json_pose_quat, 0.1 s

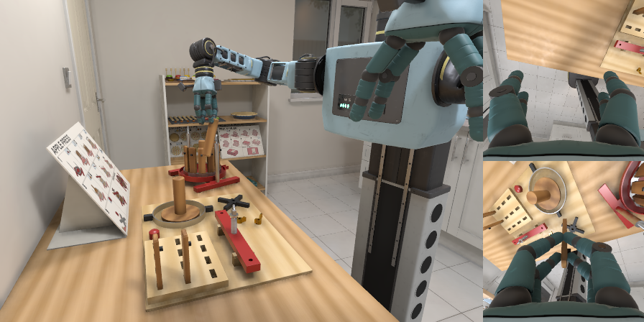R 349 -406 1069, 9 24 -97, -65 -72 -24, 0, tips 19 -7 130, 19 7 130, -19 12 131, -19 -10 132. L 409 291 1167, 0 0 -100, 0 -100 0, 112, tips 19 66 131, 19 -66 131, -19 -66 131, -19 66 131. Base. Camera 744 470 1212, -49 -82 -28, -86 51 0
{"right": {"position": [0.349, -0.406, 1.069], "rotation": [0.128, -0.928, 0.349, 0.001], "gripper": 0.000, "thumb": [0.019, -0.007, 0.130], "index": [0.019, 0.007, 0.130], "middle": [-0.019, 0.012, 0.131], "ring": [-0.019, -0.010, 0.132]}, "left": {"position": [0.409, 0.291, 1.167], "rotation": [0.000, -1.000, 0.000, 0.000], "gripper": 0.112, "thumb": [0.019, 0.066, 0.131], "index": [0.019, -0.066, 0.131], "middle": [-0.019, -0.066, 0.131], "ring": [-0.019, 0.066, 0.131]}, "base": [0.000, 0.000, 0.000]}

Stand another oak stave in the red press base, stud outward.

{"right": {"position": [0.327, -0.492, 1.078], "rotation": [0.087, -0.967, 0.238, 0.008], "thumb": [0.019, -0.005, 0.130], "index": [0.019, 0.004, 0.129], "middle": [-0.019, 0.006, 0.129], "ring": [-0.019, -0.004, 0.129]}}
